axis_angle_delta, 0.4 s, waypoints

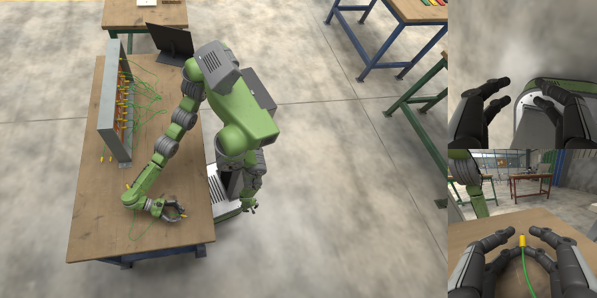R 340 260 866, -78 54 -31, 57 82 0, 22, tips 18 -19 147, 18 19 146, -18 9 143, -18 -9 143. L -147 275 411, -27 11 -96, 96 1 -27, 40, tips 18 28 147, 18 -28 147, -18 -28 147, -18 28 147. Base. Camera 352 597 2112, -26 -43 -87, -92 39 8

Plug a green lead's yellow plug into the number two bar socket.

right position: 0.0 0.0 1.5; gripper: 2.2; thumb: 0.0 0.0 0.0; index: 0.0 0.0 0.0; middle: 0.0 -1.6 -0.8; ring: 0.0 1.5 -0.8
left position: 0.0 0.0 0.0; gripper: 4.0; thumb: 0.0 0.0 0.0; index: 0.0 0.0 0.0; middle: 0.0 0.0 0.0; ring: 0.0 0.0 0.0
base: 0.0 0.0 0.0
